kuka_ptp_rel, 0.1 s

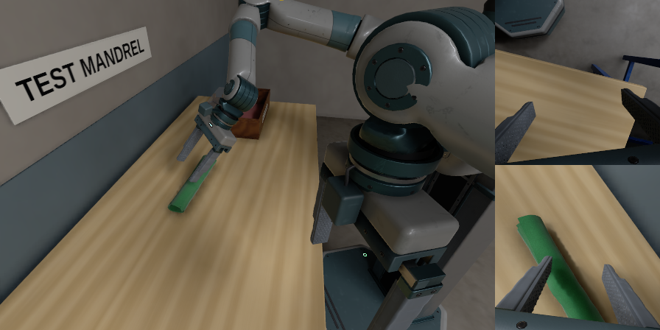R joints 107 31 -125 114 -129 60 72, 695 -161 73, 60 -1 -80, 36 -89 28, 75. L joints 98 59 -79 120 -78 103 -117, 497 316 210, 0 0 -100, 0 100 0, 128. Torso joints 697. Base. Camera 654 477 519, -17 -80 -58, -98 20 0

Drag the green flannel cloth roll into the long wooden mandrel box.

R: PTP_REL {A1 0.61, A2 -0.63, A3 0.47, A4 -2.90, A5 9.25, A6 0.20, A7 -11.99}
R: GRIP(71.6)
